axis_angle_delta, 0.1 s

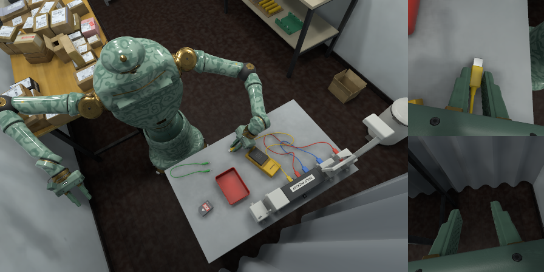R 445 -443 179, 74 9 -67, 13 -99 0, 40. L 508 269 21, -6 -62 -79, -99 11 -1, 16. Base. Camera 886 27 1104, -43 12 -90, 47 88 -11

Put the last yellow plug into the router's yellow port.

right position: 0.0 0.0 0.0
left position: 0.0 0.0 0.0; rotation: -0.73 0.68 0.00 0.5; gripper: 1.3
base: 0.0 0.0 0.0
